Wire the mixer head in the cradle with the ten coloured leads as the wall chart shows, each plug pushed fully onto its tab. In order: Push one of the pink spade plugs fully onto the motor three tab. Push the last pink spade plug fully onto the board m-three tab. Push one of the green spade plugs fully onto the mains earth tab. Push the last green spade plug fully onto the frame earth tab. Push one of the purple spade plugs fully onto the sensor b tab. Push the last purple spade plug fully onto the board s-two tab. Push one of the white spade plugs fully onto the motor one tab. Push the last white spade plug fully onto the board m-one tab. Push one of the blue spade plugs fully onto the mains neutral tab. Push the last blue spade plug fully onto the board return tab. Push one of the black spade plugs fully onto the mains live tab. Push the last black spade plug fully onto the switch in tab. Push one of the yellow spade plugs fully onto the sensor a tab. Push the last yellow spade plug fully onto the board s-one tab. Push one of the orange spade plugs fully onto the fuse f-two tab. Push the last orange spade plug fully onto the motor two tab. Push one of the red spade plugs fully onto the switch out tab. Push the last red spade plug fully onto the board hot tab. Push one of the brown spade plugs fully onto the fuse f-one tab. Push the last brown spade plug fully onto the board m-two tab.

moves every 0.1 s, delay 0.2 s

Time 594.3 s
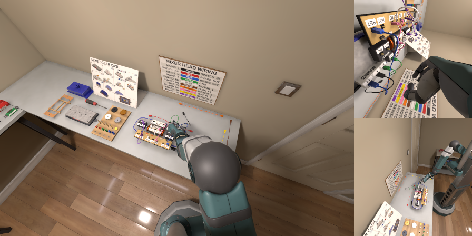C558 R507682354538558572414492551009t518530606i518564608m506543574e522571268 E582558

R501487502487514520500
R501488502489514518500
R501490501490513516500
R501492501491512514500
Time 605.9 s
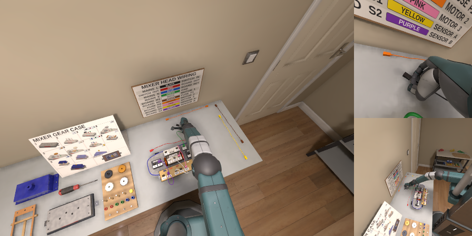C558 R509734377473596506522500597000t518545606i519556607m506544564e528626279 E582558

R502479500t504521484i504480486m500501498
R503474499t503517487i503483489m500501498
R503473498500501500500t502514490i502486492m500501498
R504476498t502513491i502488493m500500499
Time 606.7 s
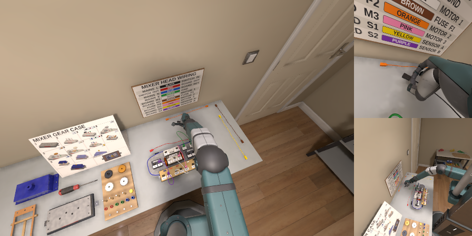C558 R511718377473596507523500597000t518544607i519556608m506546561e529609280 E582558

R501494500
hold
hold
hold
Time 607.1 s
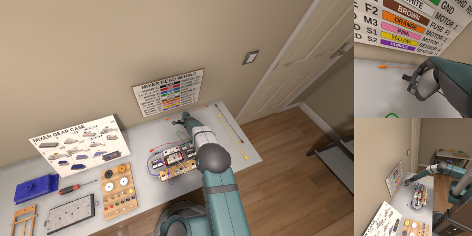C558 R511714376473596506523500597000t518544607i519556608m506546562e530605280 E582558

hold
hold
R501491498
R501479497500501500500
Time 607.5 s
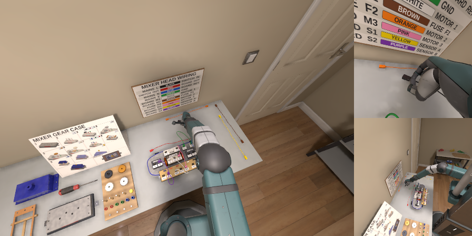C558 R511714376473596506523500597000t518544607i519556608m506546562e530605280 E582558

R502466496
R502458493500500500500
R502451491501498498500t502515490i503486491
R502449488502495496500
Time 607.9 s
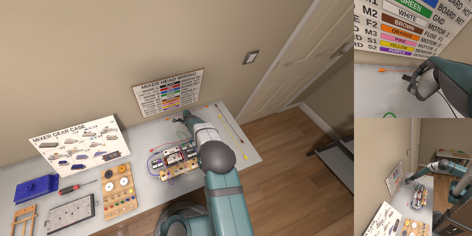C558 R512704375473596507524500597000t518544607i519556608m506546562e530597279 E582558

R501454482505489491500t503517487i504484489
R499463476507482486500t504520485i504481487
R497477474509479482500t504522483i505479485
R497489475510478481500t505524480i506477483
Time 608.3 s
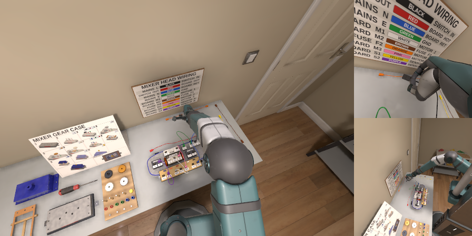C558 R513684369481598510512492599000t518544607i519556608m506546562e531577272 E582558

R497496476510478480500t505526477i506476480
R496498476510479480500t505525479i506477482
R496499475511480480500t504522483i505480485m500500499
R497499476511481480500t504518486i504483488m500500498
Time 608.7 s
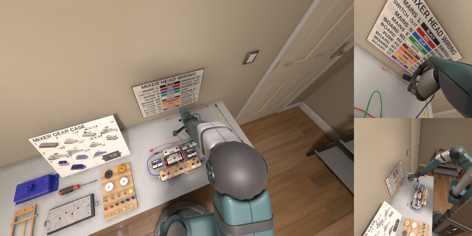C558 R513679359505597523476479595000t518544607i519555608m506546562e530566266 E582558

R498499478510483481500t503515490i503486492
R498500481508485483500t502513491i502487492m500500501
R498500484507488486500i503487492
R499500487506491489500t502514490
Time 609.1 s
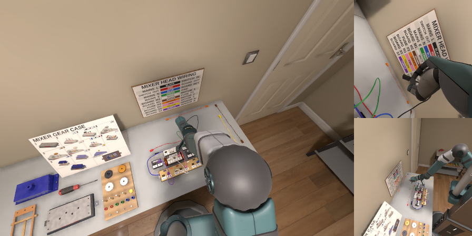C558 R513678350523588541446476581000t518544607i519556608m506546560e528562262 E582558

R500500491505493492500
R500500494503495494500
hold
R500500499
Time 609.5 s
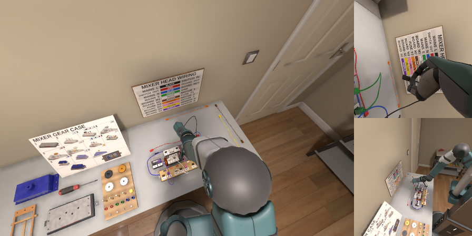C558 R513678345530580552433480571000t518544607i519556608m506546562e526561261 E582558

R500500500500500500500
hold
R501500498
R505501492501498497500
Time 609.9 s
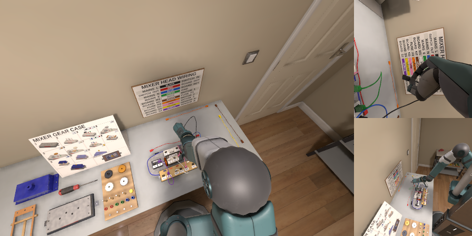C558 R513678345531579552431481570000t518544607i519556608m506546562e526560261 E582558

R511503485503497493500
R518506475505495489500
R523508469505495486500
R525509467505495485500
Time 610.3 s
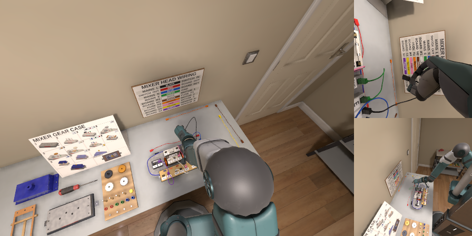C558 R516679340534575556428483567000t518544607i519556608m506546562e527560261 E582558

R524510469505495486500
R520512475504496488500t502515489i503486491
R516513481503498491500
R510513488502499494500t502514490i503487491
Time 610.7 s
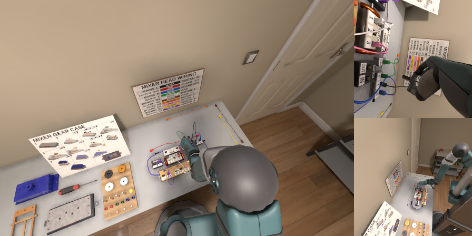C558 R526683327544563564420494560000t518544607i519556608m506546562e529561262 E582558

R505512494
R503507498500500499500
hold
hold
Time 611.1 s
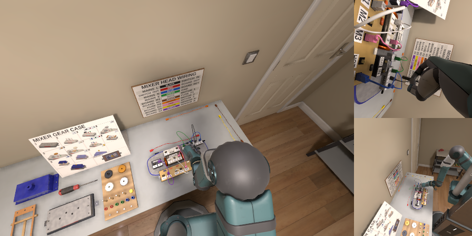C558 R529688323547558567419498559000t518544607i519556608m506546562e530566266 E582558

R500500500
R499499501
R493494503500498500500
R486489505501497500500
R476489508502495499500
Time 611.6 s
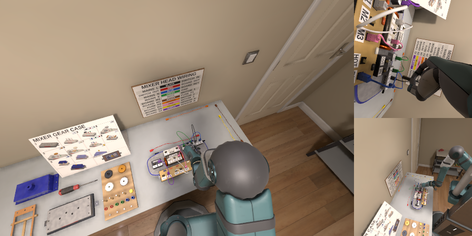C558 R530688323547558567419499559000t518544607i519556608m506546562e531566266 E582558

R469491512502493498500
R470494512502493498500
R474497510502494499500
R480498507502496500500
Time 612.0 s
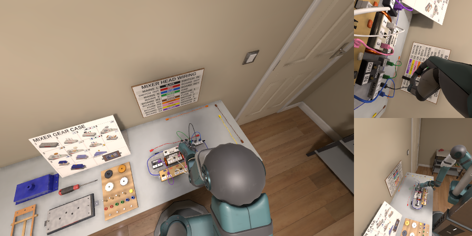C558 R521683327543556571415499552000t518544607i519556608m506546562e526564264 E582558

R485498505501497500500
R492499503501498500500
hold
hold
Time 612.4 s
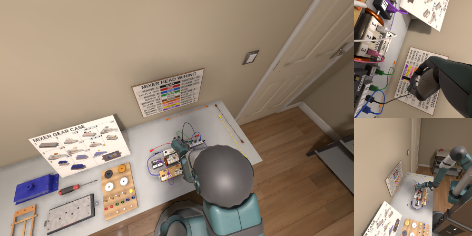C558 R512682331539554575412498547000t518544607i519556608m506546562e522564263 E582558

hold
B500500499
B504500491
B510500476
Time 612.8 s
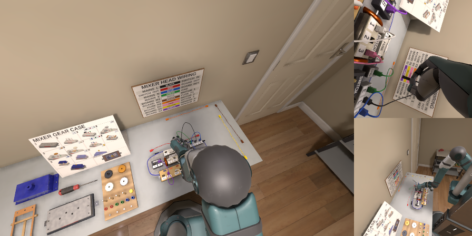C558 R511682331538553576411498546000t518544607i519556608m506546562e522565263 E582558

B516499458
R503500500500500500500 B521499444
B525499436
B527498432
